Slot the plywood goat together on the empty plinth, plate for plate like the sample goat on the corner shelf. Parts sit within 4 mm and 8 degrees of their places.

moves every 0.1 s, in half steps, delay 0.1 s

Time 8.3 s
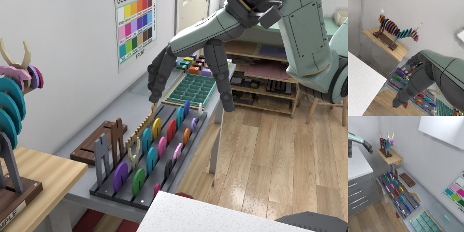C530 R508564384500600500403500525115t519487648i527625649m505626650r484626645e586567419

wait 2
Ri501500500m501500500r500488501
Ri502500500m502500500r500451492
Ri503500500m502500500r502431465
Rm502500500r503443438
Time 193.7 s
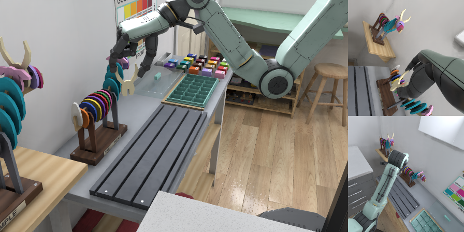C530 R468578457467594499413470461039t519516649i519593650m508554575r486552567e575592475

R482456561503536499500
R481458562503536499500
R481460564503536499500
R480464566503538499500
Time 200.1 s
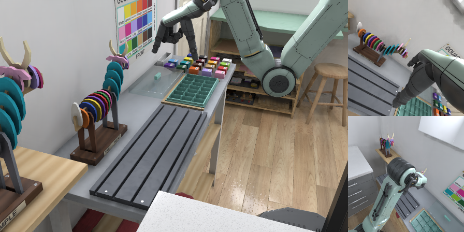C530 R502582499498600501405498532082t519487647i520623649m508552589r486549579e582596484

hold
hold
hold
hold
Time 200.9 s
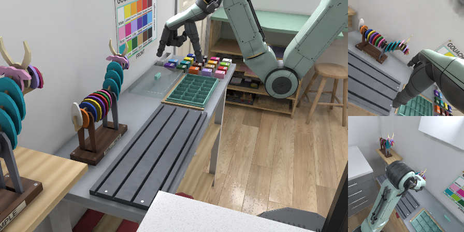C530 R505584500500600500405500532082t519487647i520623649m508552589r486549579e584596484

hold
hold
hold
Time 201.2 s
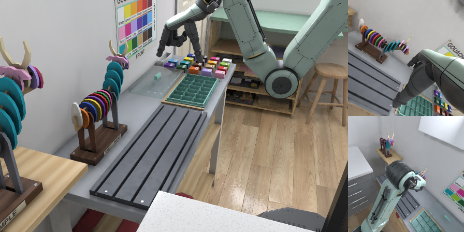C530 R505584500500600500405500532082t519487647i520623649m508552589r486549579e584596484

hold
hold
hold
hold
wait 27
done
